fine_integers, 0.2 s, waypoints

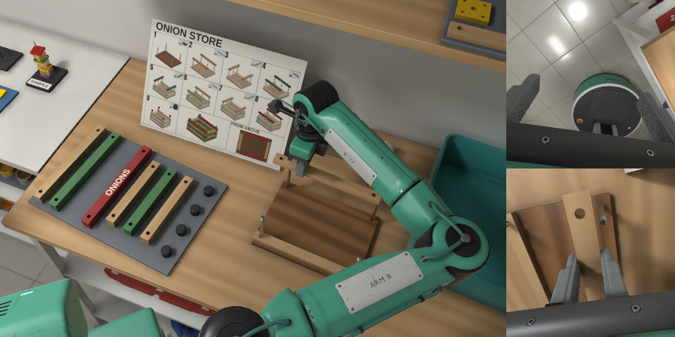R 432 -571 150, -3 4 -100, 65 -76 -5, 23. L 646 251 211, 0 0 -100, 0 -100 0, 110. Base. Camera -114 -180 1060, 52 -25 -81, -40 -91 2
43204,-57053,14993,-29020,-10763,263,2306,64560,25054,21148,-31401,-1,30,11000,0,0,0

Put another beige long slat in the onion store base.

43214,-57741,14961,-29039,-10912,323,4,64555,25060,21148,-31412,-3,15,11000,1,-19,3
